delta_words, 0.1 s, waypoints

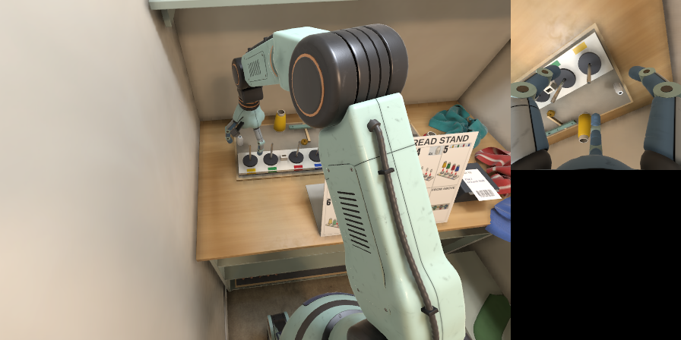R -23 570 542, -4 100 4, -57 -5 82, 110, tips 0 -65 147, 54 31 147, -53 31 147. Base. Camera 707, 0 81 58, 100 0 0

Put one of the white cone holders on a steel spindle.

R left 5 down 7 away 13 ccw 5 close 23t500509500i487493500m513492500 B500500500
